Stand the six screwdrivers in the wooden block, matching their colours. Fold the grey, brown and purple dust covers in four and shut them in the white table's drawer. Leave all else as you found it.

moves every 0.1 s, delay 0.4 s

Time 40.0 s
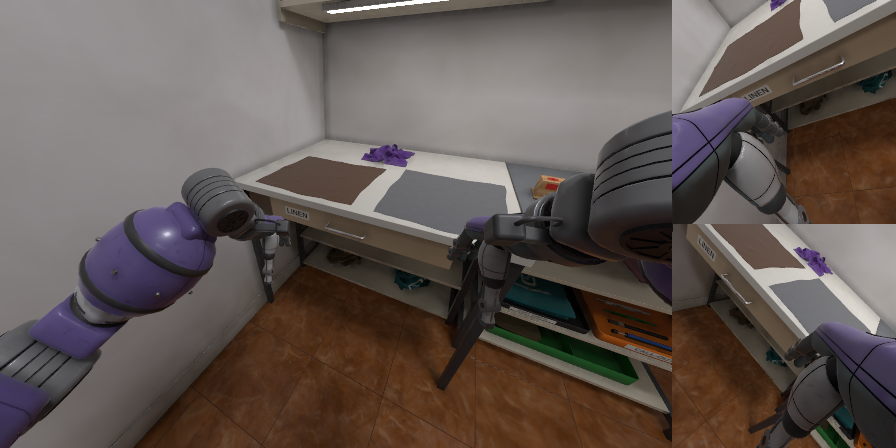C534 R550560307500600500511500599096t515488623i521606624m504606625r487607622e613543260 L470582343500600500489500401096t515512623i521394624m504394625r488393622e413569281 E506534

hold
E491498
E468492
E435484
E402476
E376470
E363467
E365468
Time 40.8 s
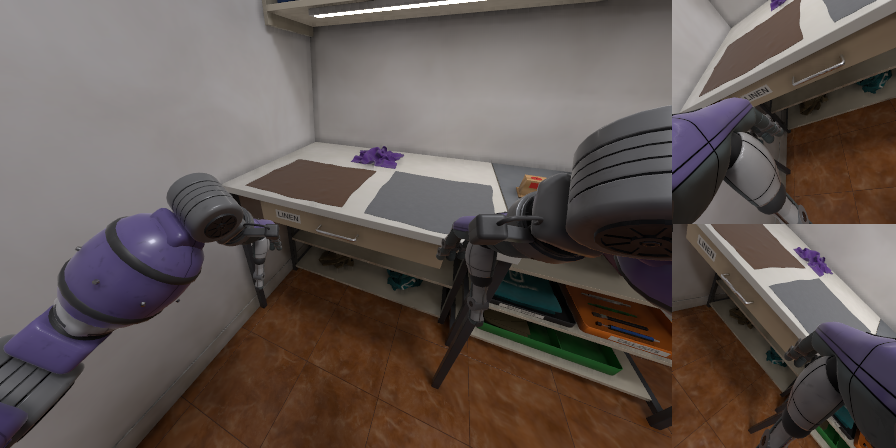C532 R541560312500600500499500600096t515488623i521606624m504606625r487607622e608544272 L457582338500600500501500400096t515512623i521394624m504394625r488393622e407570270 E500532

E379471
E406478
E441486
hold
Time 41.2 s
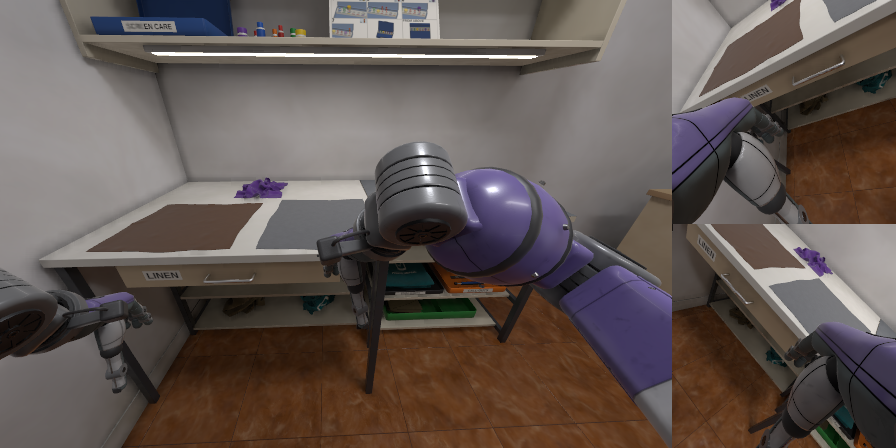C524 R491563319500600500446500584096t515488623i521606624m504606625r487607622e569547321 L407585297500600500554500416096t515512623i521394624m504394625r488393622e400573213 E468525

hold
hold
hold
hold
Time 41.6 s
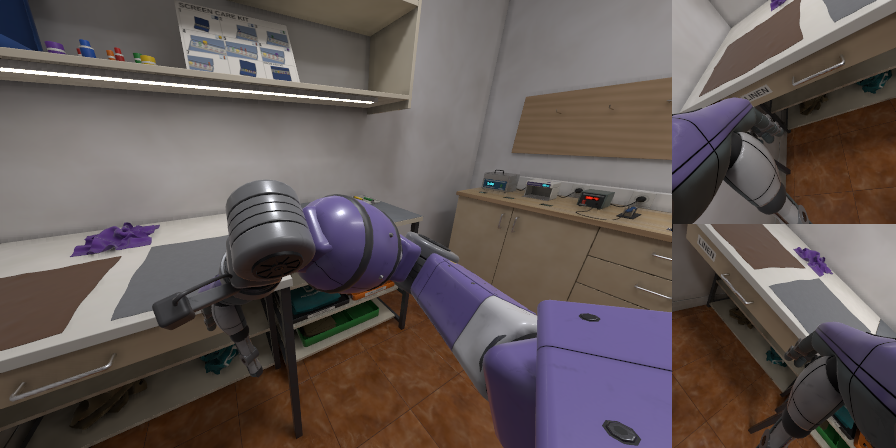C520 R463565310500600500422500563096t515488623i521606624m504606625r487607622e536548337 L390587262500600500578500437096t515512623i521394624m504394625r488393622e411575180 E449520

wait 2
L500499500
R500501500e502499499 L500497500e502500502
Re503497499 L500494500e503498503
Re504496498 L500492500e503495502
Re505495498 L500490500e503493502
Re506493498 L500488500e503491502
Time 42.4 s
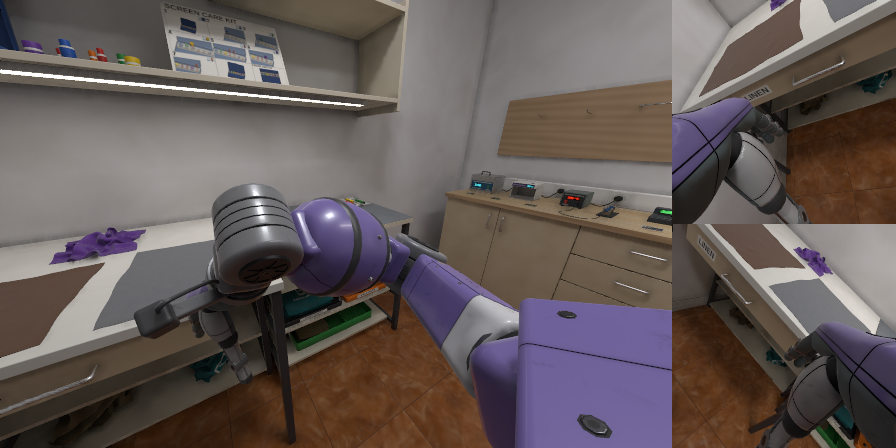C520 R462565310500600500421500562096t515488623i521606624m504606625r487607622e535548338 L389586261500600500579500438096t515512623i521394624m504394625r488393622e411575180 E448520

Re507492497 L500486500e503490502
R500501500e508491497 L500484500e504487502
Re508491497 L500483500e504485501
Re508490496 L500481500e503484502
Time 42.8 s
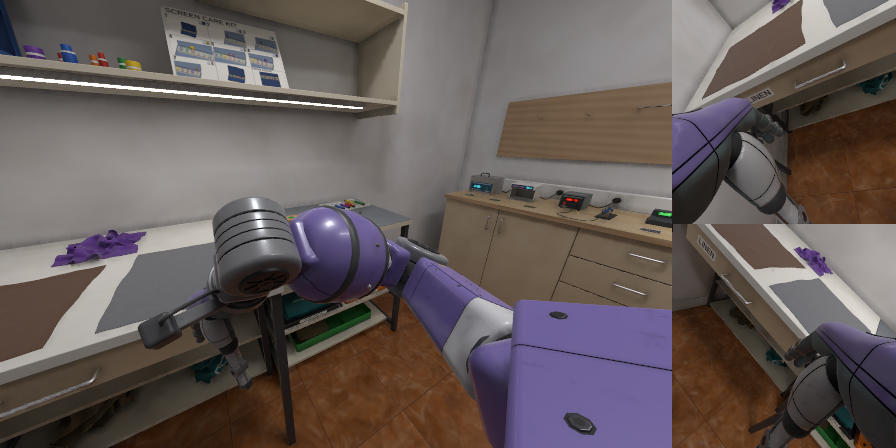C520 R461569310500600500421500562096t515488623i521606624m504606625r487607622e536550337 L388586261500600500579500438096t515512623i521394624m504394625r488393622e412576181 E448520

Re508489496 L500480500e503483502
Re508488496 L500480500e503482502
Re508487496 L500478500e503481502
Re508487496 L500478500e503481502
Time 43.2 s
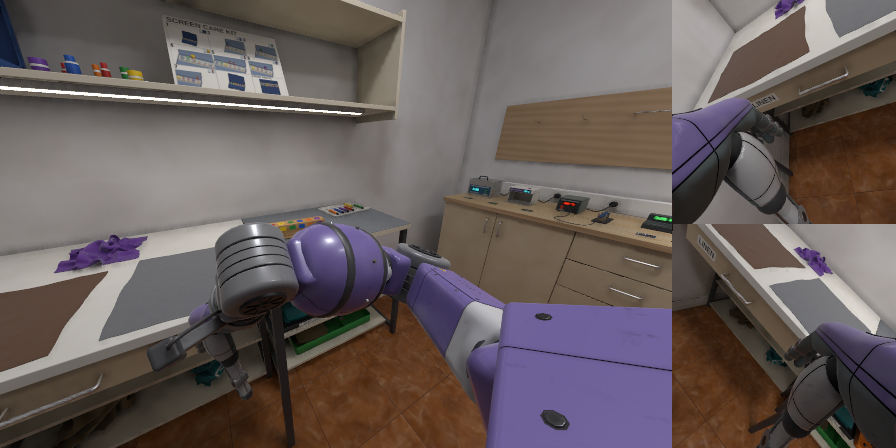C520 R460577311500600500421500562096t515488623i521606624m504606625r487607622e538553337 L387586262500600500579500438096t515512623i521394624m504394625r488393622e412576183 E448520

Re507487496 L500479500e503481502
Re507487496 L500478500e503480502
Re507487496 L500478500e503480501
Re506486496 L500479500e503481501
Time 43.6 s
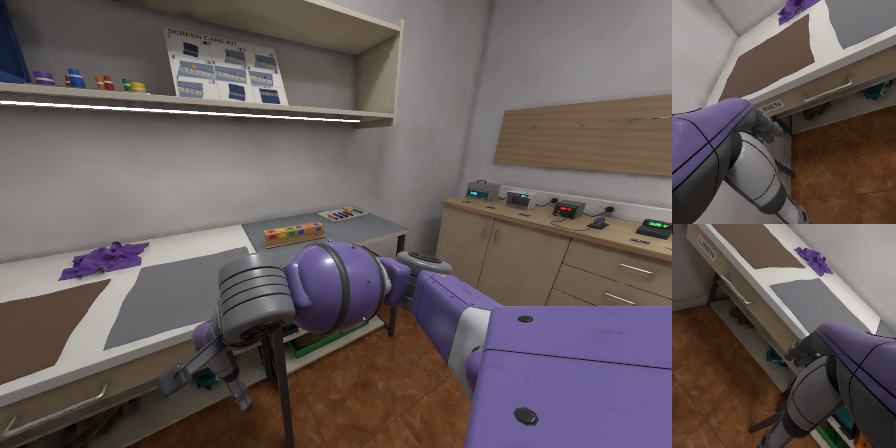C520 R458585313500600500421500562096t515488623i521606624m504606625r487607622e540556337 L386585264500600500579500438096t515512623i521394624m504394625r488393622e412577186 E448520

Re506486496 L500480500e504481501
Re506486495 L500481500e504481500
R500500500e505486495 L500483501e505482499
Re504487496 L500484501e504483500
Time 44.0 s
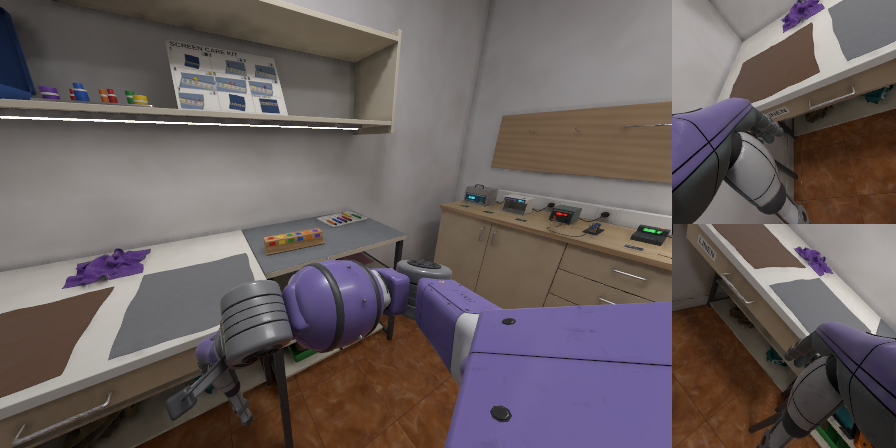C520 R457595314500600500421500562096t515488623i521606624m504606625r487607622e541559336 L384585265500600500579500438096t515512623i521394624m504394625r488393622e411577188 E448520

Re504489496 L500486500e504486500
Re503491497 L500488499e504489500
R500499500e502492497 L500490500e504491500
R500498500e502493498 L500492500e503493501
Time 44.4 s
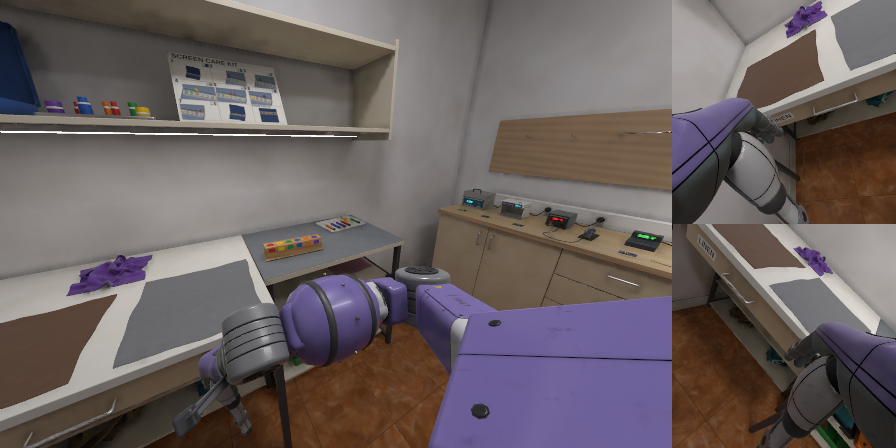C520 R455604315500600500421500562096t515488623i521606624m504606625r487607622e541562336 L382586267500600500579500438096t515512623i521394624m504394625r488393622e411578189 E448520

Re501495499 L500495500e503496501
L500498500e502499501
Le502500501
L500499500
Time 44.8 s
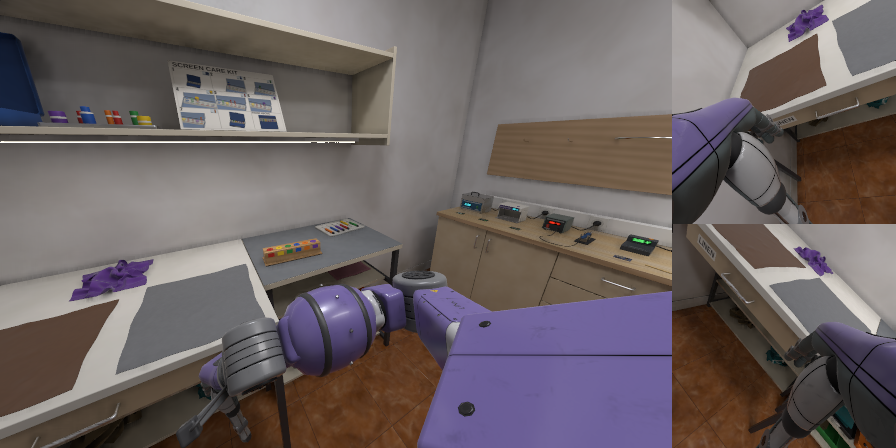C520 R453610317500600500421500562096t515488623i521606624m504606625r487607622e541565335 L380587268500600500579500438096t515512623i521394624m504394625r488393622e411580191 E448520

hold
hold
hold
E504502
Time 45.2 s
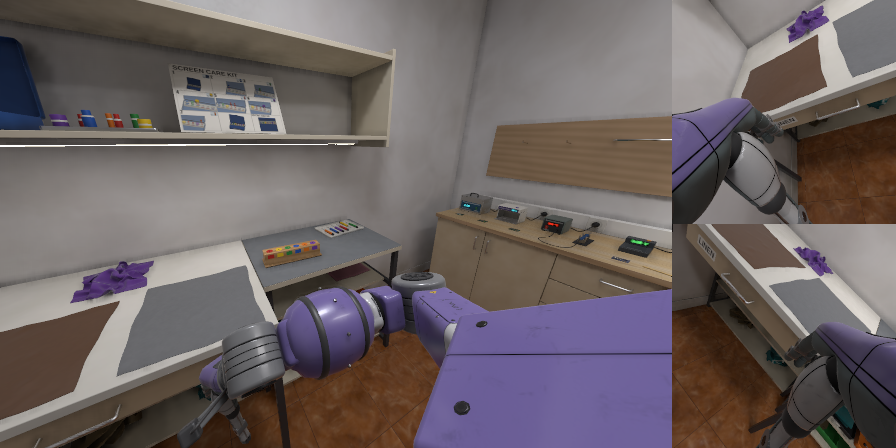C520 R453611317500600500421500562096t515488623i521606624m504606625r487607622e540565336 L380588268500600500579500438096t515512623i521394624m504394625r488393622e412581192 E448520

E523515
E553535
E587558
E614576
E629586
E629586
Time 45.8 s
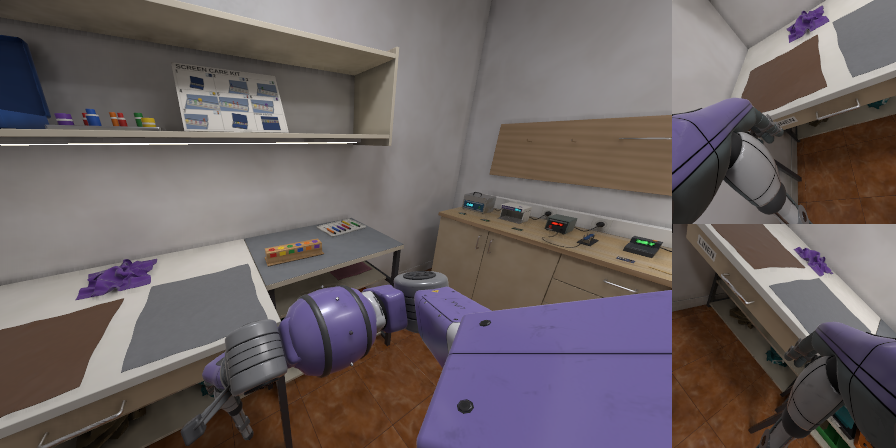C522 R457610319500600500424500566096t515488623i521606624m504606625r487607622e546565334 L382587274500600500575500434096t515512623i521394624m504394625r488393622e410581196 E451522

E614575
E585556
E550533
hold
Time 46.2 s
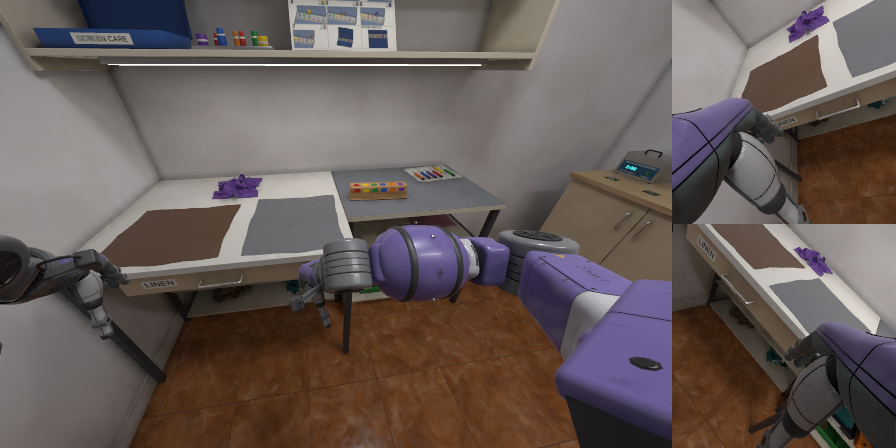C540 R505603333500600500464500593096t515488623i521606624m504606625r487607622e590558304 L417580328500600500536500407096t515512623i521394624m504394625r488393622e406574246 E479540

hold
hold
hold
hold
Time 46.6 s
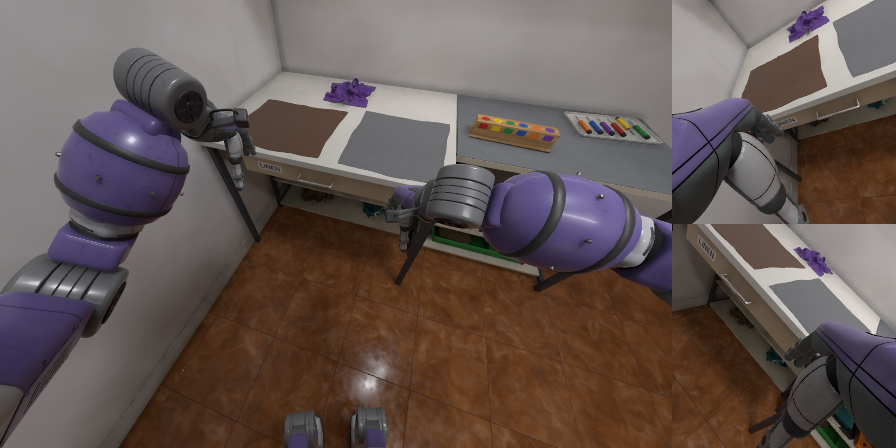C554 R540599329500600500498500600096t515488623i521606624m504606625r487607622e610554272 L456576354500600500502500400096t515512623i521394624m504394625r488393622e417570282 E499554

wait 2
B501499500
B502497499
B502494498
B503492497
B505490496
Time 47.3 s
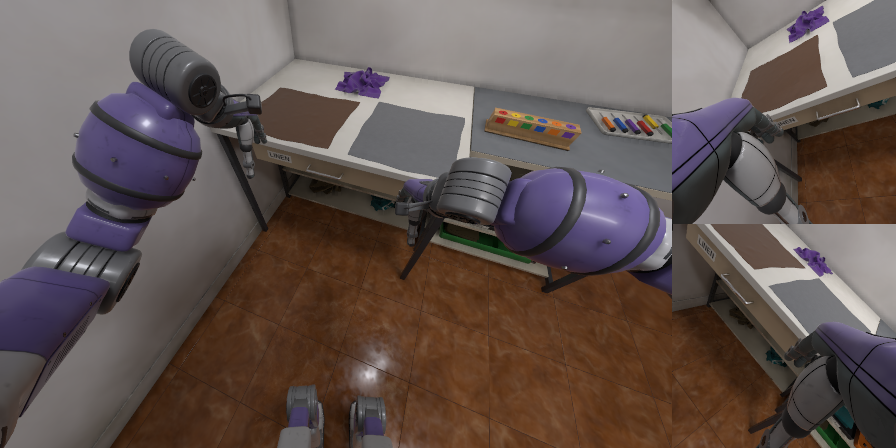C554 R542599329500600500500500600096t515488623i521606624m504606625r487607622e611554271 L458576355500600500500500400096t515512623i521394624m504394625r488393622e418570283 E500554

B506489495
B506487495
B507485494
B508482494
